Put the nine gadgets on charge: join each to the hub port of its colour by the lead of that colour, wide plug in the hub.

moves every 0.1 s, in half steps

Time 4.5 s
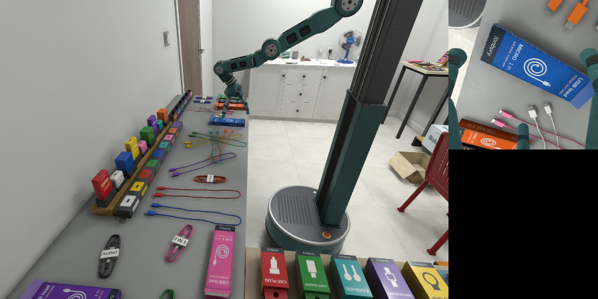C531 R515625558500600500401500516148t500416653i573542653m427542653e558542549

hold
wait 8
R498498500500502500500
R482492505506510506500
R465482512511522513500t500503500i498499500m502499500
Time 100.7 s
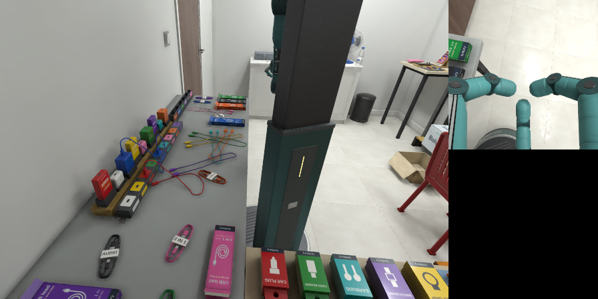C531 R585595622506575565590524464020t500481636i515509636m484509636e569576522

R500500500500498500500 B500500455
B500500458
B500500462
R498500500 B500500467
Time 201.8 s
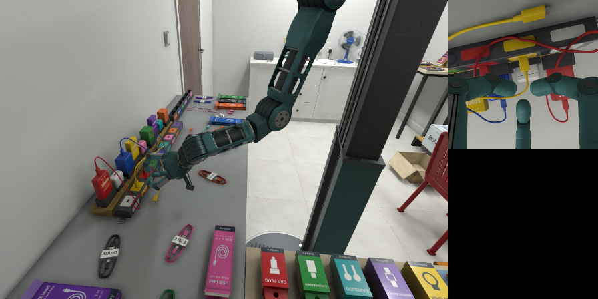C531 R437622409413547512457437435020t500482636i516509637m484509637e538569419

R506506502443554511500
R506508502444556509500t500499500i501500500
R506508502444558507500
R506508504446558505500
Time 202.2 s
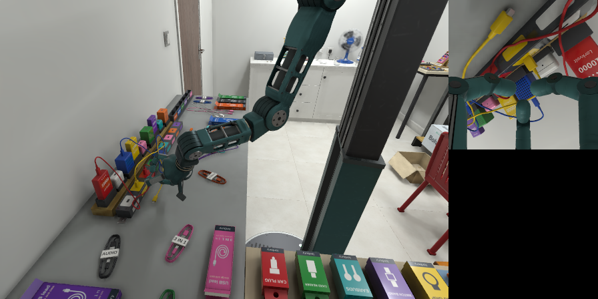C531 R439624410417549528446417485021t500481636i516509637m484509637e535568418

R506508504448560505500
R506508504448560503500m499500500
R506510502450562501500
R506510502450562497500
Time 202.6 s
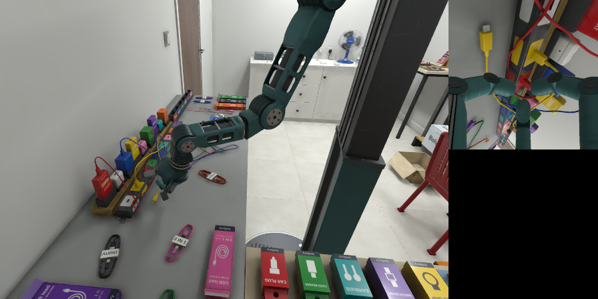C531 R440625411429558540451419532022t500481636i517510637m484509637e532567418

R504512502452562495500
R502512502452562495500
R504512502452564493500
R504510500451564491500
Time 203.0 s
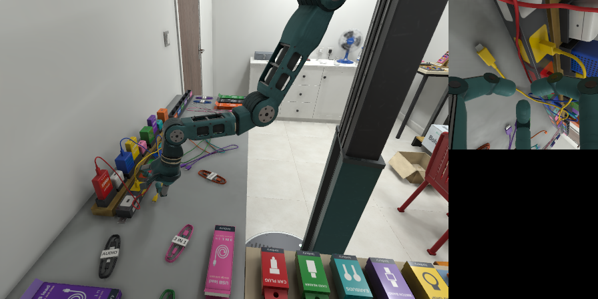C531 R442629411451575544473439575022t500481636i517510637m483510637e527565420

R502510500453564489500
R500512500455564489500
R496512500455564487500
R496512500455564487500
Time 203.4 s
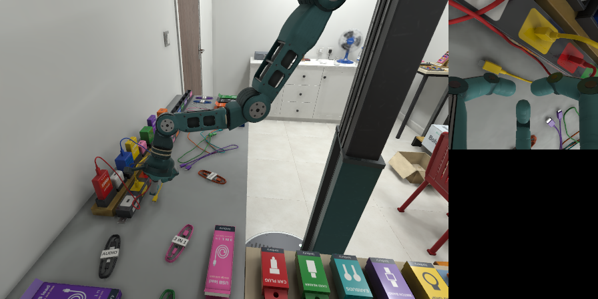C531 R443632410479593531515472595022t500481636i517510637m483510637e521563422

R494510500453564485500
R496510500455560485500
R496506500463550486500
R498504500473536490500
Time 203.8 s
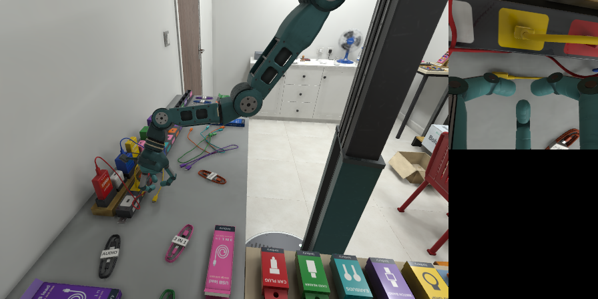C531 R442634410497600506552497585022t500481636i517510637m483510637e517560427

R498502500486520495500
hold
hold
hold
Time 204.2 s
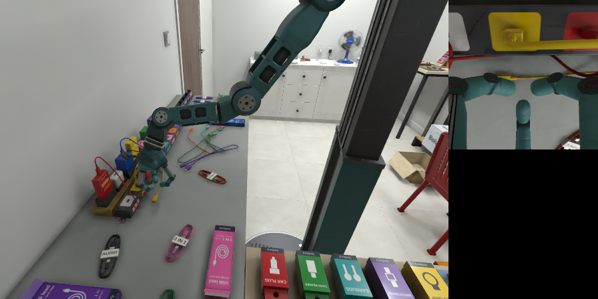C531 R442634409500600499560501580022t500481636i517510637m483510637e516560428

hold
R500512500
R500526500
R500532500
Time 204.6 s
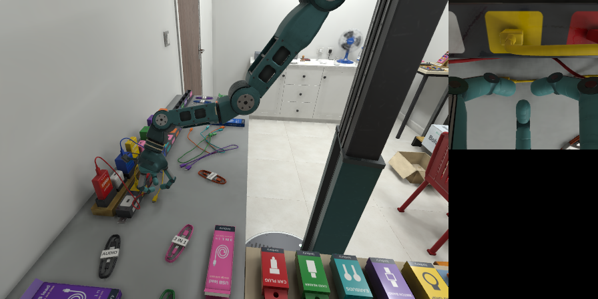C531 R442637409500600500560500580022t500481636i517510637m483510637e515559428

R500532502502500500500
R500530502
R500530500
R502520500
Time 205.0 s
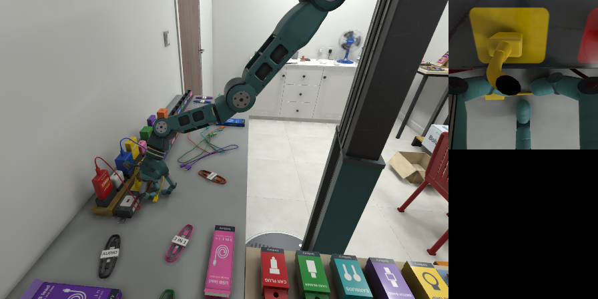C531 R442643410500600500560500580022t500481636i516509636m483510636e512557427

R500506500
hold
Rt500502500i498499500m502499500
Rt500505500i496498500m504498500
hold
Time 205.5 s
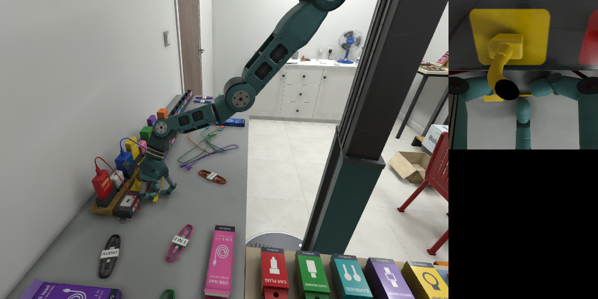C531 R442643410500600500560500580018t500483636i515509636m485509636e511557427

Rt500504500i496498500m504498500
Rt500503501i496498501m504498501
Rt500503501i496498501m504498501
Rt500504501i496498501m504498501
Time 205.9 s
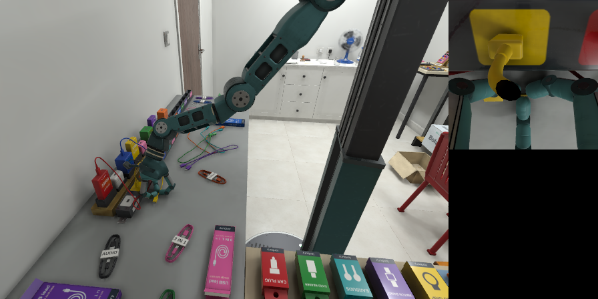C531 R442643410500600500560500580008t500488636i510506636m489506636e511557427

Rt500504500i496497500m504498500
Rt500505500i495497500m504497500
Rt500505500m505497500
Rt500505499i495497499
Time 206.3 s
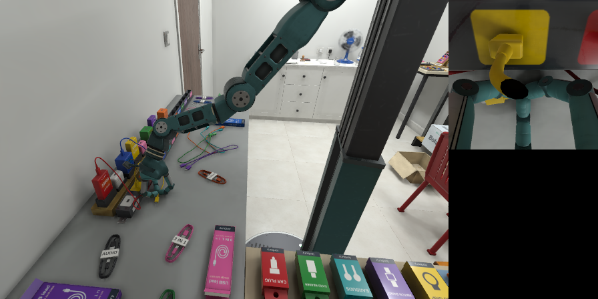C531 R442643410500600500560500580002t500491638i508505638m492505638e512557427

Rt500502498i497498498m503498498
Rt500506496i493496495m507496495
Rt500508494i490494492m510494492
Rt500509494i489493491m511494491
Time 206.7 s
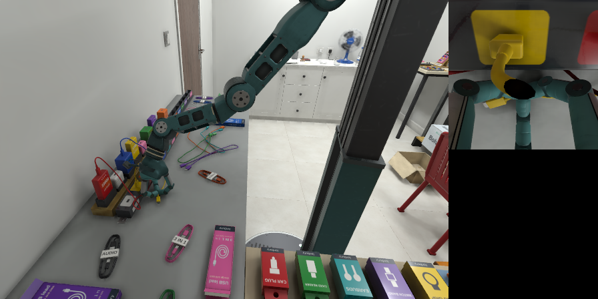C531 R442643410500600500560500580001t500491638i508504638m492505638e512557427

hold
hold
hold
hold
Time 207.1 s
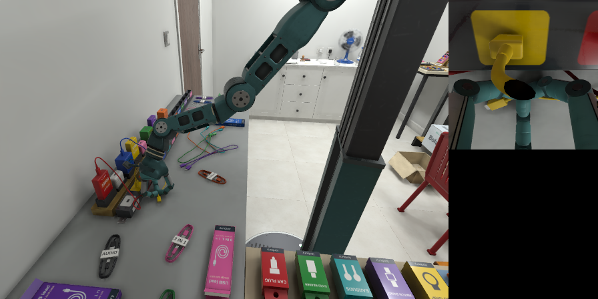C531 R442643410500600500560500580001t500492637i507504638m492504637e511557427

hold
hold
hold
hold
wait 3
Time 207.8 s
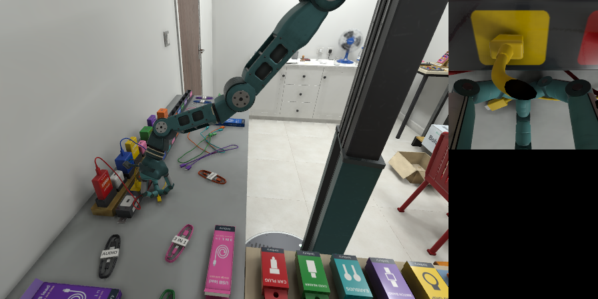C531 R442643410500600500560500580001t500492637i507504638m492504637e511557427

R510506499500504500500
R518506499500512500500
R532506498500518498500
R540506496500520498500
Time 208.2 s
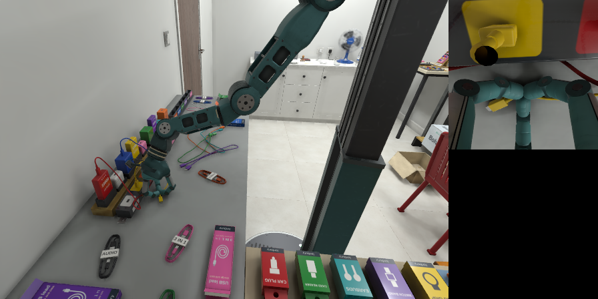C531 R444643409499600500565500576000t500492637i507504638m492504637e517560427

R546504495500524498500
R548504495500524500500
R538504496500520500500
R524506499500514498500m510494492
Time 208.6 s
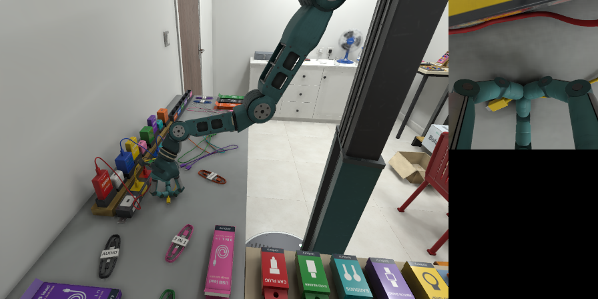C531 R452643408499600500576501565000t500492637i507504638m492504637e529566427

R510504499500508498500t500500499i497498497m503498497
Rt500485503i513507503m488507503
R504504500t500476504i524514505m477513505
Rt500474505i526515506m474515506
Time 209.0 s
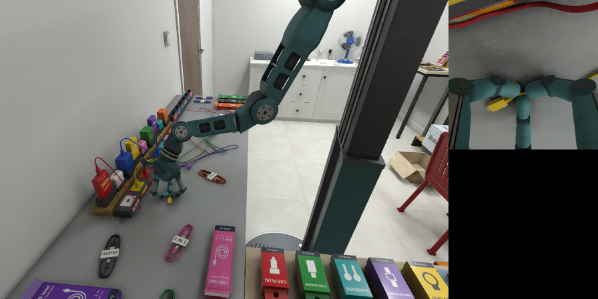C531 R453643408499600500578500563018t500482638i514508638m485508638e530567427

Rt500476504i524514505m476514505
R506510502t500482502i519511503m481511503
Rt500487501i515509503m485509503
Rm488507503
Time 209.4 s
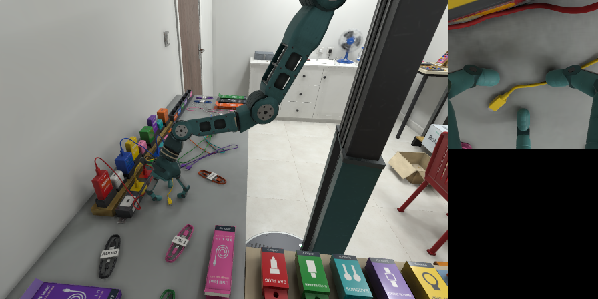C531 R453642408499600500578501563065t500458641i535520641m466520641e530567427

Rt500498499
Rt500502498i506503503m493504504
Rt500505497i504502503m495503504
Rt500506502i503502504m495503505
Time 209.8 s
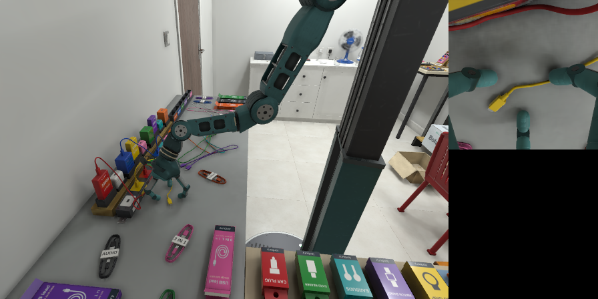C531 R452642408499600500578500563068t500458639i537522642m464521641e530567427

Ri502501504m496502505
Rt500503504i501501504m497502505
Ri500500503m498501504
hold
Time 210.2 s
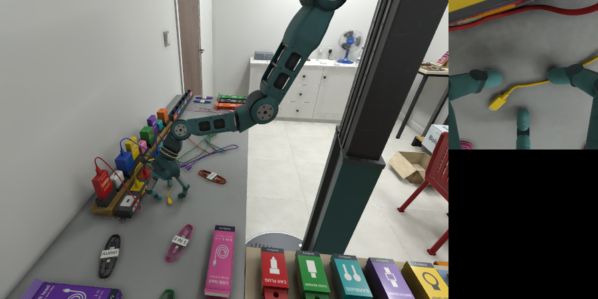C531 R452641408500600500578500563064t500463643i537521644m464521644e529567427

Ri499499502m499501503
Ri498499502m500500503
Ri497498501m501500502
Ri496498501m501499502
Ri495497500m502499502
Rm503498502
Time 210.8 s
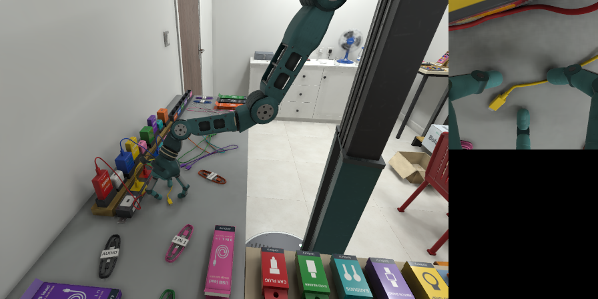C531 R453641408500600500578500562062t500463643i535520644m464521644e529567427

Ri495497500m503498501
Ri496498500m503498501
Rm503498501
Ri497498500m504498501
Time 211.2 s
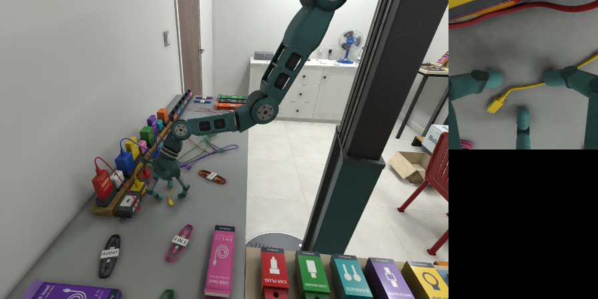C531 R453641408500600500578500562059t500463643i532518644m466520644e529567427

R504514504i498499500
R504506504502500500500m504497501
R502494502
R502480502i501500499m503498500
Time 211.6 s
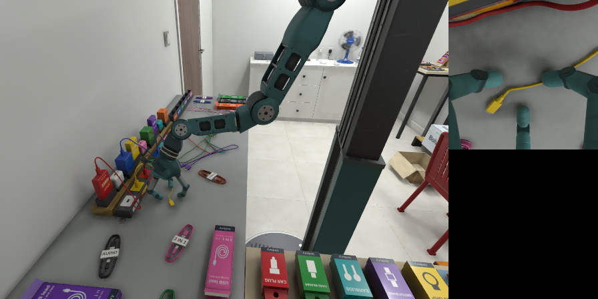C531 R453640408500600500578499562055t500463643i530517643m469518644e530567427

R502462500i502501500m501500500
R502456502m499501499
R500470500m498501499
hold
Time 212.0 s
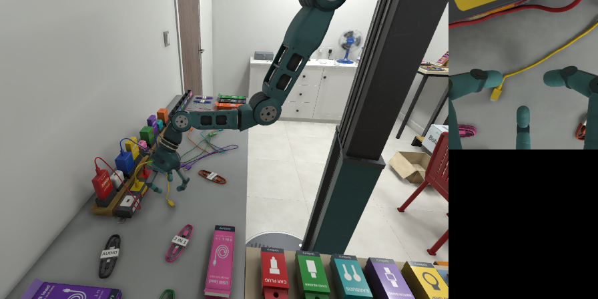C531 R454634408500600500578500562056t500463643i532518643m469518643e532568427

R500500498
hold
R500498500502498500500
R496494498508484504500
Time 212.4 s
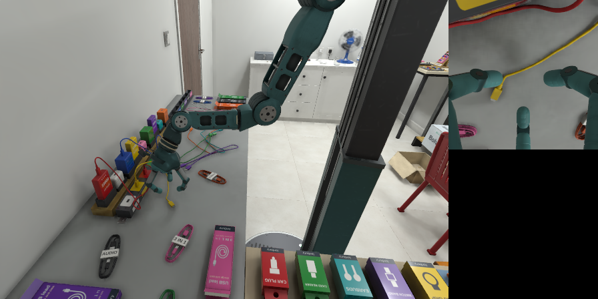C531 R453633408500600502577499564057t500463643i532518643m468518643e532568427

R492488492516466507500
R487482489525448511500
R481476487533434512500t500501498i499499498m501499498
R479474485535428514500t500503499i497498499m503498499
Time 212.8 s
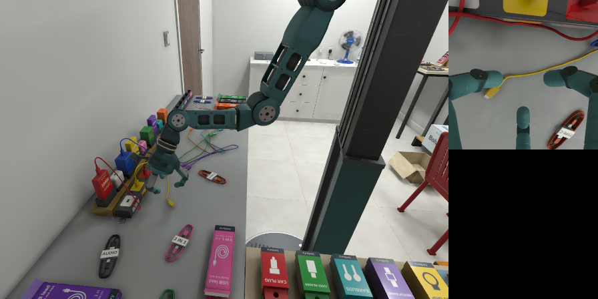C531 R450629406488598519547489587056t500464642i531518643m469518642e530567425

R479474485535426514500t500501498i499499497m501499497
R481474485533426512500t500503496i500500499m500500499
R479474483533424512500t500501500i498499499m502499499
R479474483533424510500t500500499i499500497m501500497
